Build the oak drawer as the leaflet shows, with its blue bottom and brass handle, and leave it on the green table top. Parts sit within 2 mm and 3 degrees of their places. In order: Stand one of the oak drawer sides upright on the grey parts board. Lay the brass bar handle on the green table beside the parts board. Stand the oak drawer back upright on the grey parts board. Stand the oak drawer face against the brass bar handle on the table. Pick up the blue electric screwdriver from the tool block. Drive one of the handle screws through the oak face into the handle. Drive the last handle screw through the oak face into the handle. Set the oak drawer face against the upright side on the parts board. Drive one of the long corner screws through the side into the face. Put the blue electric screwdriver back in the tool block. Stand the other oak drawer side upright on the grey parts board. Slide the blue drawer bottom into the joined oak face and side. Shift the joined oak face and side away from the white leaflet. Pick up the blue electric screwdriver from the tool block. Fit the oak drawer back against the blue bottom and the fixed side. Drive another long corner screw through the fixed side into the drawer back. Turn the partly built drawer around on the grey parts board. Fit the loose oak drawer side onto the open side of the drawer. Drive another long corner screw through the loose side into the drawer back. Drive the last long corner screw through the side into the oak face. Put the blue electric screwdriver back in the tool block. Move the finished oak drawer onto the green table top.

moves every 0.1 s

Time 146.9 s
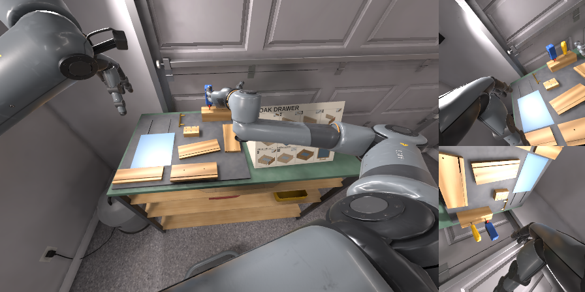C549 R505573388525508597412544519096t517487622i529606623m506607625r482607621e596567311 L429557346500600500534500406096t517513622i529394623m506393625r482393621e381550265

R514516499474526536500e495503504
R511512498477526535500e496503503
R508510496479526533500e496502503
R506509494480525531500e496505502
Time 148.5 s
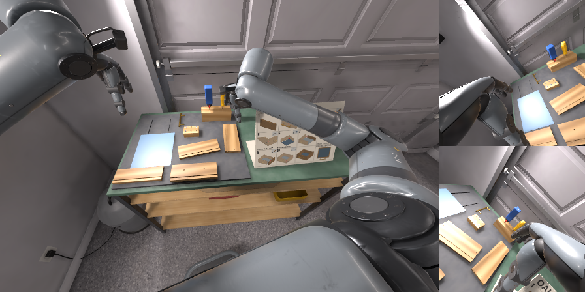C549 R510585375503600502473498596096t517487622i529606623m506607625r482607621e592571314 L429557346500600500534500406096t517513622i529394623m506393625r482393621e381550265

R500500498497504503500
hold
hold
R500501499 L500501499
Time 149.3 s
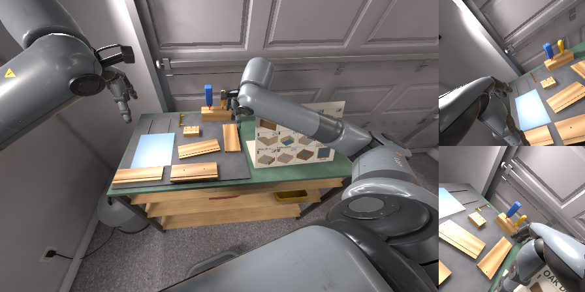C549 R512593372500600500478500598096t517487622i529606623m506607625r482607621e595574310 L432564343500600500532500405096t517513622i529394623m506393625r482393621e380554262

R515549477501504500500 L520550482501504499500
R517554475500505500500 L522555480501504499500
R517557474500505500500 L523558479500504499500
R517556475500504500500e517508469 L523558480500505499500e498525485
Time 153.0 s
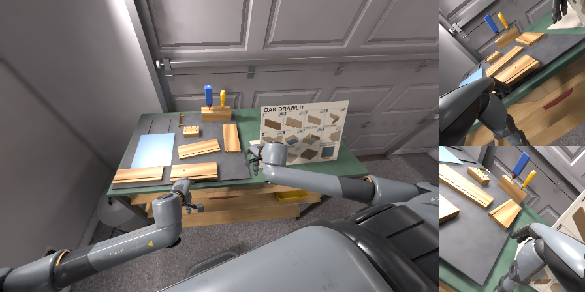C549 R536643354500600501490499600096t517487622i529606623m506607625r482607621e613578279 L464655316506600504509503400096t517513622i529394623m506394625r482393621e388597242

R510500500 L500499505
R509500501 L499500506
R508500501e503489500 L499500507m500496499
R505501502e502492501 L499501507m500494499r500496499
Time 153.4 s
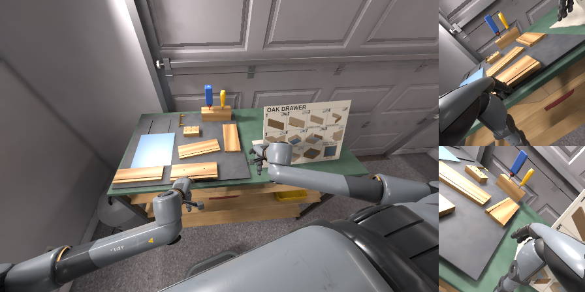C548 R540642355500600501490499600096t517487622i529606623m506607625r482607621e614575279 L464655318506600504510503401096t517513622i529394623m506399625r482398622e387596245

R502501502e501497500 L499501507m500492499r499494499
Re500500500 L499501507m500490499r499492498
Lm500488498r499491497
Lm500486498r499489497
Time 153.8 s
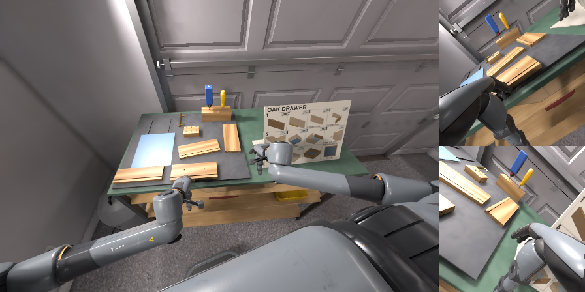C548 R540642355500600501490499600096t517487622i529606623m506607625r482607621e615574279 L464655319506600504510503401096t517513622i529394623m506400626r483399622e388596245

Lm500485497r499488496
Lm500484497r499487496
Rr500501500 Lm500483496r499486496
Lm500482496r499486495
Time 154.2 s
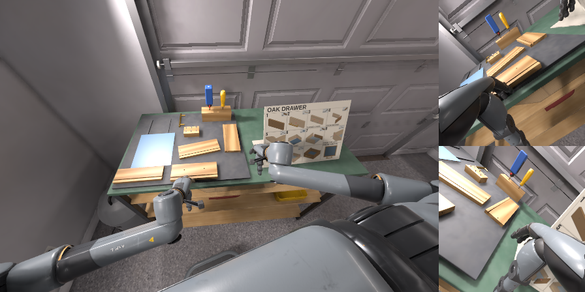C548 R540642355500600501490499600096t517487622i529606623m506607625r482607621e615574279 L464655319506600504510503401096t517513622i529394623m506399625r482398622e388597245

Lm500481496r499485495
Lm500480495r498485495
Lm500479495r498484494
R500502503r500499500
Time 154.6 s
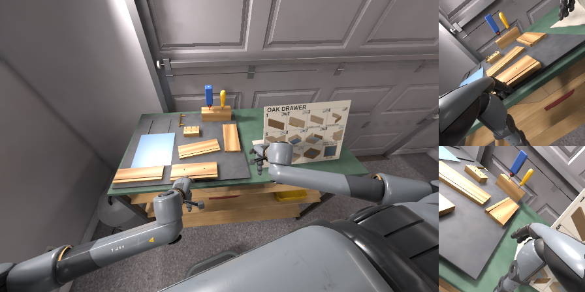C548 R540642355500600501490499600096t517487622i529606623m506607625r482608621e615574279 L464655319506600504510503401096t517513622i529394623m506397625r482396622e388597245

R500503505 Lm500478494r498484494
Lm500478494r498483494
R500503504499500500500 Lm500478494
L499501509500501500500m500479494
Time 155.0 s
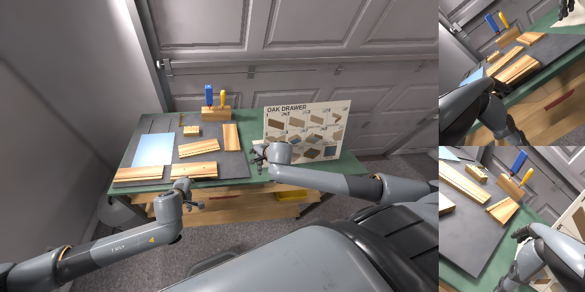C548 R540643356500600501490499599096t517487622i529606623m506607625r482607621e614574280 L464655318506600503511503401096t517513622i529394623m506393625r482392621e388597245

L499500509m500480494
Lr499486494
R499501503 Lr499487494
R496501503 L498500510
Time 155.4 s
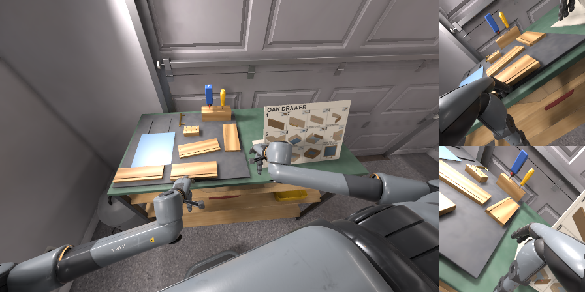C548 R540643356500600501490499600096t517487622i529606623m506607625r482607621e614574280 L464655319506600503511503401096t517513622i529394623m506393625r482392621e388597245

R492500502 L498500511
R489499501 L498500513r499488495
R486494500 L498500513
R484487499 L498500512
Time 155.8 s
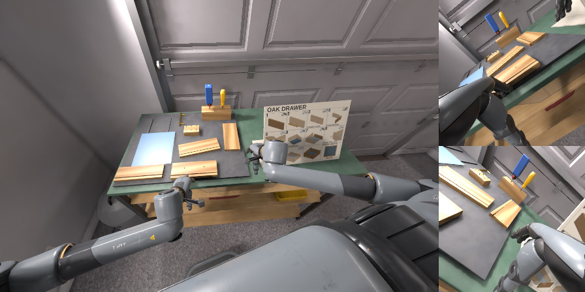C548 R535640355500600501490499600096t517487622i529606623m506607625r482607621e613577281 L464655320506600503511503401096t517513622i529394623m506393625r482391620e388597246

R485485498 L498500510r499489495
R488488499
R493494501 Lr499490496
R497498502
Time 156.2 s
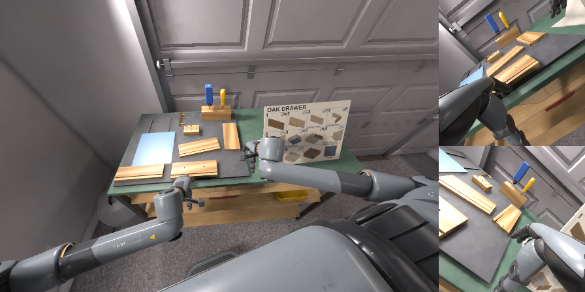C548 R530635353500600501490499600096t517487622i529606623m506607625r482607621e612578284 L464655320507600503511503401096t517513622i529394623m506393625r482391620e388597246

hold
Lm500481493
Lr499491497
Lm500482493
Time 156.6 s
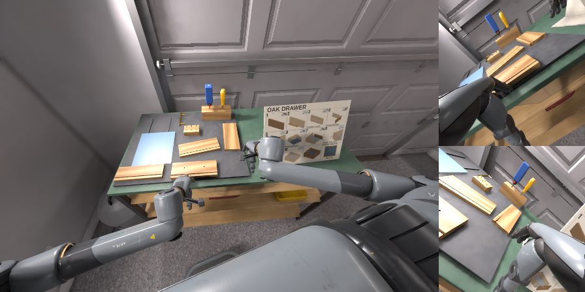C548 R530635353500600501490499600096t517487622i529606623m506607625r482607621e612578284 L464655320506600503511503401096t517513622i529394623m506393624r482392620e388597246

Lm500482494r499491497
Lr499491497
Lr499491497
hold
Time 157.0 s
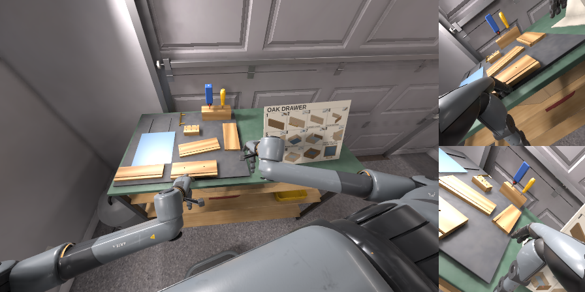C548 R530635353500600501490499600096t517487622i529606623m506607625r482607621e612578284 L464655320506600504511503401096t517513622i529394623m506392624r482392621e388597246

Lr499491497
Lm500483495
hold
Lm500483496r499491496
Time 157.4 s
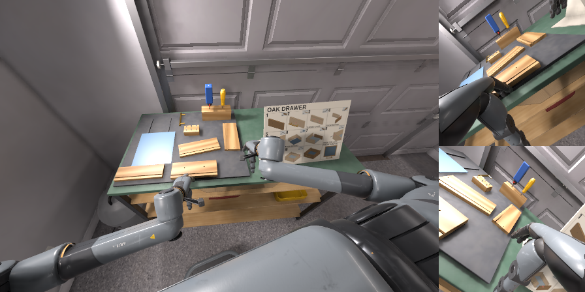C548 R530635353500600500490499600096t517487622i529606623m506607625r482607621e612578284 L464655320506600504511503401096t517513622i529394623m506392624r482393621e388597246

hold
hold
Lr500502501
Lr501505502
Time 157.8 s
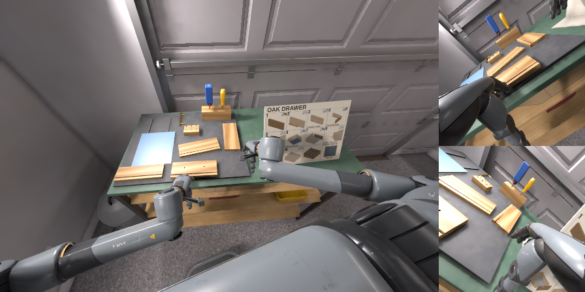C548 R530635353500600500490500600096t517487622i529606623m506607625r482607621e612578284 L464654321506600504511503401096t517513622i529394623m506394625r481387619e388597246

Lr501507502
Lm500480495r500505502
L499502506
hold
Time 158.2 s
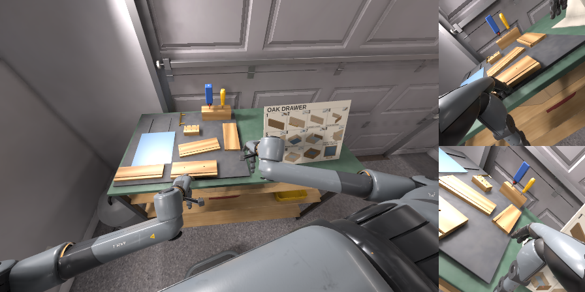C548 R530635353500600500490500600096t517487622i529606623m506607625r482607621e612578284 L464654321506600504510504401096t517513622i529394623m506395625r482393621e388597246

Lm500479494
hold
L499503505
L499503503m500478493
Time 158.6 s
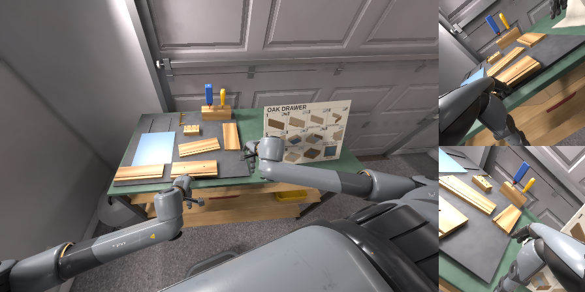C548 R530635353500600500490500600096t517487622i529606623m506607625r482607621e612578284 L464654321506600504510504401096t517513622i529394623m506394625r482393621e388597246

L499501500
L499498497
L499491497
R500501501 L500482499m500485495
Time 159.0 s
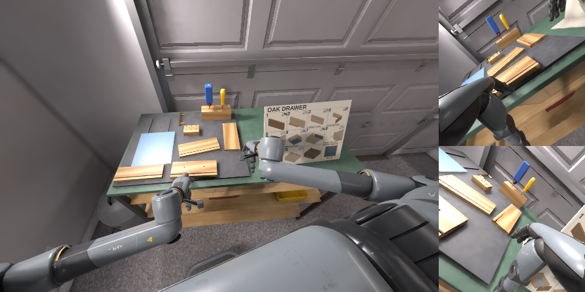C549 R530635353500600500490500600096t517487622i529606623m506607625r482607621e612578283 L464653318506600504510503401096t517513622i529394623m506377620r482393621e387596244

L501476505501500501500m500509503r500501500
L500472517502498503500m500516505e502492518
L499473532502497504500m500517504e506491528
L498477548502496504500m500509502e513492535
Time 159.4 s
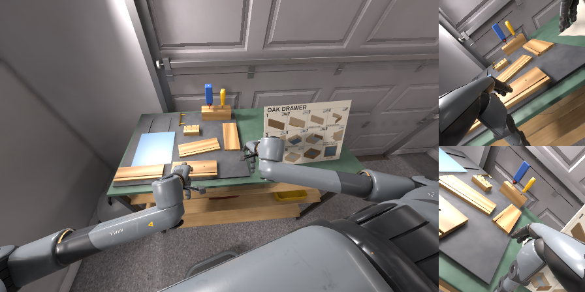C549 R530636353500600500490500600096t517487622i529606623m506607625r482607621e612578283 L464641328502600507513506401096t517513622i529394623m506391624r482394621e388593251

L496484558501495504500m500504501e518493538
L494488562498494502500e521491539
L494493561495494499500e523491536
L493499560494494497500e525491534
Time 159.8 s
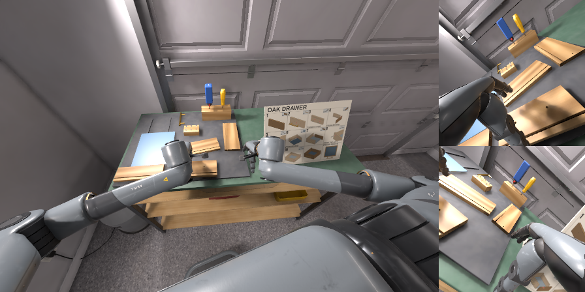C549 R530636353500600500490500600096t517487622i529606623m506607625r482607621e612578283 L461637354500600502521502402096t517513622i529394623m506393625r482394621e397589267

L492504559495494496500e526491530
L492508555499495496500e526494525
L494510549502497497500e524496519
L495513538505499498500
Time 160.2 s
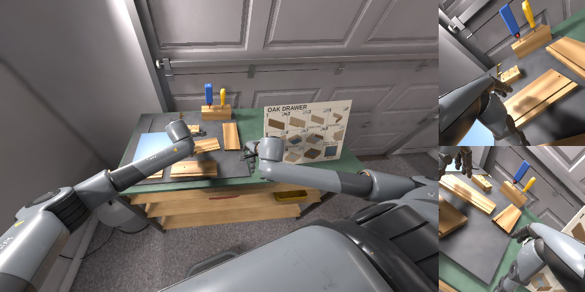C549 R530636353500600500490500600096t517487622i529606623m506607625r482607621e612578283 L458640377505600499527498404096t517513622i529394623m506393625r482394621e408586279

L497513526506500499500
L498512512
L499508504
L499505500
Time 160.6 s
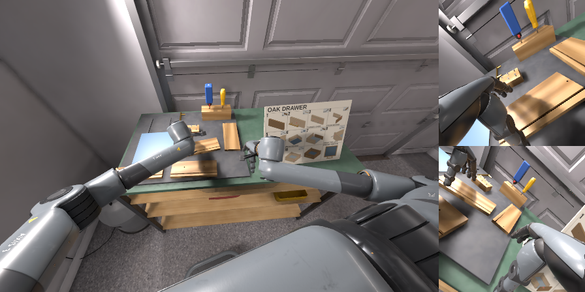C549 R530635353500600500490500600096t517487622i529606623m506607625r482607621e612578283 L458644382506600504527502404096t517513622i529394623m506393625r482394621e413587281

hold
hold
L500500500
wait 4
L500501500
L500503499
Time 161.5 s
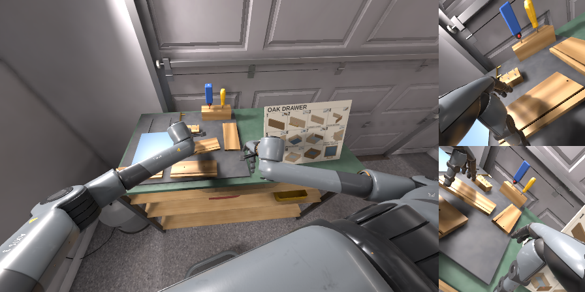C549 R530635353500600500490500600096t517487622i529606623m506607625r482607621e612578283 L458644382506600504527502404096t517513622i529394623m506393625r482394621e413587281

L500505499
L500506499501499500500
L500506499
L500506499500500500500
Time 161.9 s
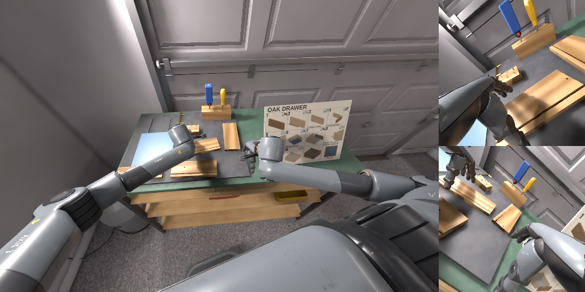C549 R530635353500600500490500600096t517487622i529606623m506607625r482607621e612578283 L458647382506600505528503404096t517513622i529394623m506393625r482394621e413589280

L500505500
L500506500
L500506500
L500506500
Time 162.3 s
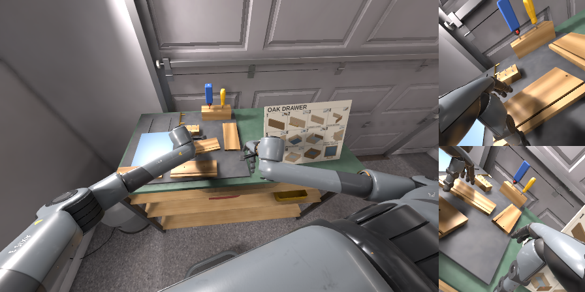C549 R530636353500600500490500600096t517487622i529606623m506607625r482607621e612578283 L458649382506600504527503404096t517513622i529394623m506393625r482394621e414590280

L500505500
L500506499
L500506499
L500505500
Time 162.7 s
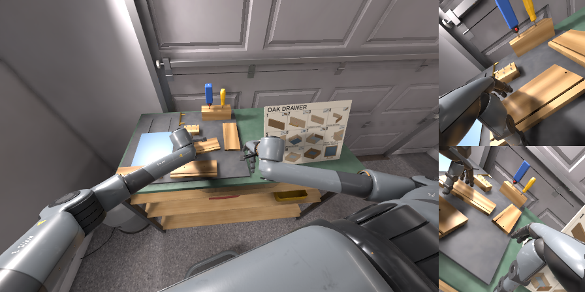C549 R530635353500600500490500600096t517487622i529606623m506607625r482607621e612578283 L458652382506600504527503404096t517513622i529394623m506393625r482394621e415591279

L500505501
L500504500
hold
L500500500
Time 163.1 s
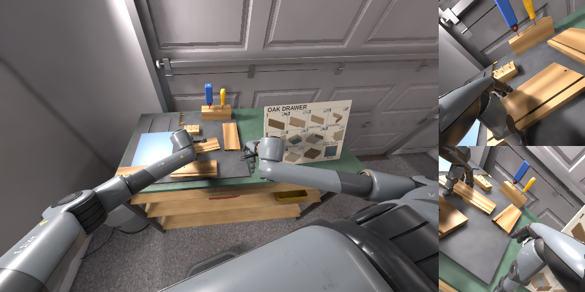C549 R530635353500600500490500600096t517487622i529606623m506607625r482607621e612578283 L458653382506600504527503404096t517513622i529394623m506393625r482394621e415591279

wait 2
Lt500489502i500504501m500505500r500504500
hold
Li500504501m500505500r500504500
Lt500494500i499506500m500505500r500504500
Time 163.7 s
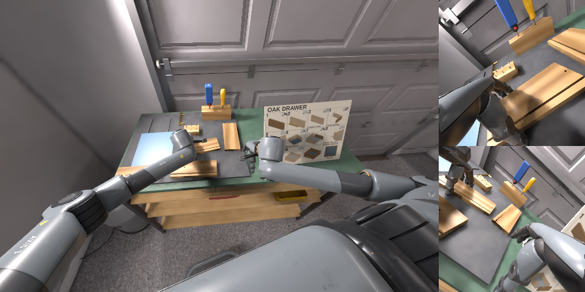C549 R530635353500600500490500600096t517487622i529606623m506607625r482607621e612578283 L458653382506600504527503404091t517505623i529398624m506397625r482398621e415591280

Lt500495500m500505500r500504500
Lt500495500i500499500m500505500r500504500
Lt500493500i500497500m500505500r500504500
Lt500498500m500505500r500504500
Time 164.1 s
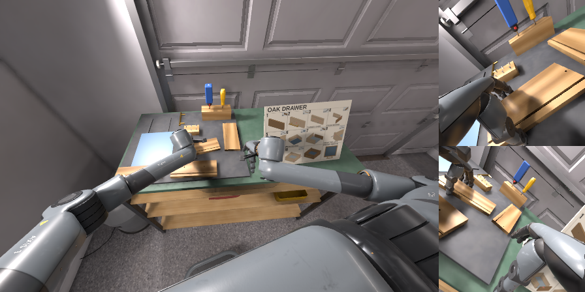C549 R530635353500600500490500600096t517487622i529606623m506607625r482607621e612578283 L458653382506600504528502404084t517501623i529399625m506403624r483403621e415591280

Lt501480501i499513502m500505501
Lt502461497i498524502m500511500r500505500
Lt504444489i498531500m500516499r500507500
Li498529500r500508501
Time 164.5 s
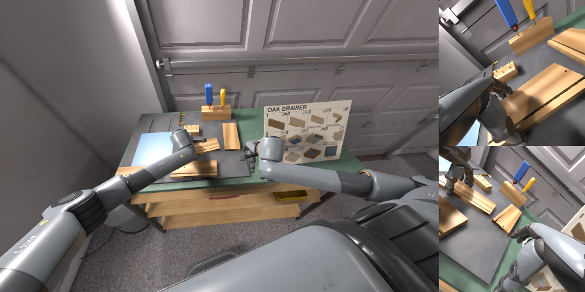C549 R530635353500600500490500600096t517487622i529606623m506607625r482607621e612578283 L458653382506600504528502404079t517499624i528404625m506404625r483404621e415591280

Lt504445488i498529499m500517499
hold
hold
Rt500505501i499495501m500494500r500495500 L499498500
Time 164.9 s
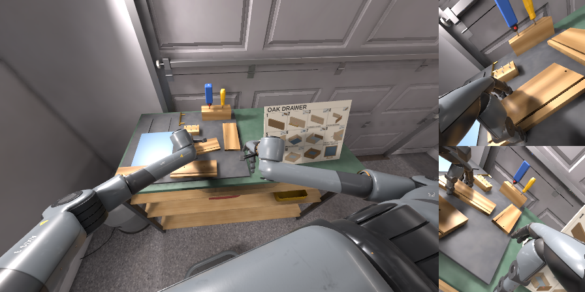C549 R530635353500600500490500600096t517487622i529606623m506607625r482607621e612578283 L458653382506600504528502404078t516499624i528404625m506404625r483404621e415591280

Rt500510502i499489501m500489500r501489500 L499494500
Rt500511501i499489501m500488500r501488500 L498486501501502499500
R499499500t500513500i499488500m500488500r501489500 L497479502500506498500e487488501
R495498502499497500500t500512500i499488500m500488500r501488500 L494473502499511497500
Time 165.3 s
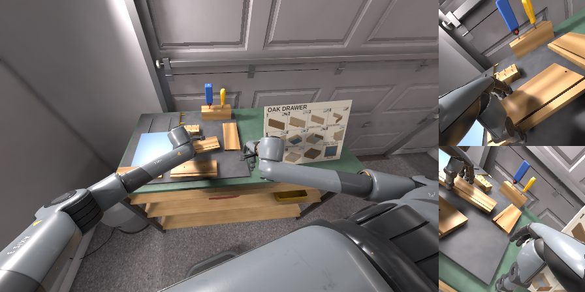C549 R530636353500600500490500600081t517498624i528594625m506596625r483595621e612578283 L457650382506600504526502403078t516498624i528404625m506404625r483404621e412589279

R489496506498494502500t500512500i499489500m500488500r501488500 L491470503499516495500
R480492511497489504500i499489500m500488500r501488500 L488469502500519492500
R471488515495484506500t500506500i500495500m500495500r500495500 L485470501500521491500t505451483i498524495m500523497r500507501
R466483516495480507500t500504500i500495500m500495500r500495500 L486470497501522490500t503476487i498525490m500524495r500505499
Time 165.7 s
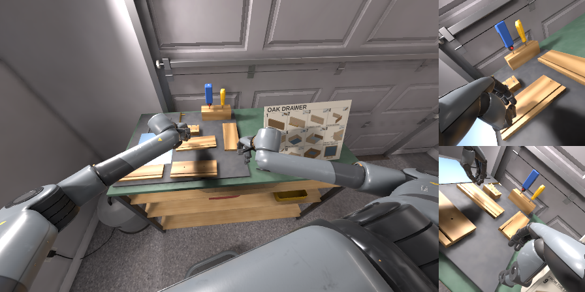C549 R524633356496600496478503597053t517511624i527580625m506581625r484581621e609578289 L453637383515599501502501400007t520450614i525432625m506420624r484411622e403581278

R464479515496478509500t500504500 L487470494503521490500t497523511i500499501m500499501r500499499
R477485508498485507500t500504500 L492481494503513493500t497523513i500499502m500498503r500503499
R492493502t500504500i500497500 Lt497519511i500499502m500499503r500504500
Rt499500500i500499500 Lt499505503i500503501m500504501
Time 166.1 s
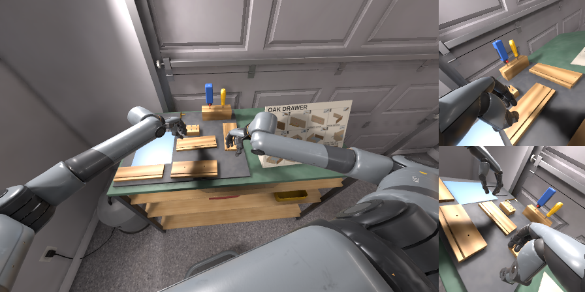C549 R512627361489599490454504589045t517516624i526577625m506578625r485578621e606577295 L450627381526596500478506403016t517464623i525436625m506428625r484414621e397577275

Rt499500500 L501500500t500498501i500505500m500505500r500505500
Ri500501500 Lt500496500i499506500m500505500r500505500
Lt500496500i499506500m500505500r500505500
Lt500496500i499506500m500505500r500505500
